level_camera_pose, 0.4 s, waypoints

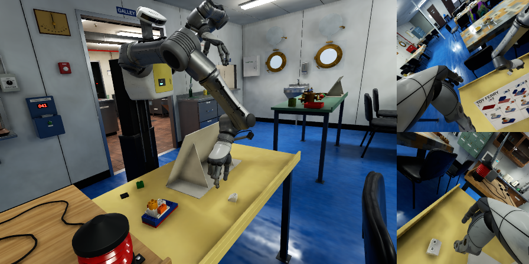R 60 383 667, -2 100 -2, -60 -3 -80, 29, tips 13 19 134, 16 83 135, 6 47 80, -11 44 71. L 81 -65 1040, -7 99 8, -86 -10 51, 104, tips 9 10 133, 25 -112 135, 6 -113 135, -11 -113 131. Base. Camera 477, -2 27 96, 100 8 0
R515596417498600498440497420029t500500500i500500500m500500500r500500500 L520484510493599508414490551104t500500500i500500500m500500500r500500500 B500500500

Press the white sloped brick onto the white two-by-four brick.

R526605420499600498460498408030t500499500
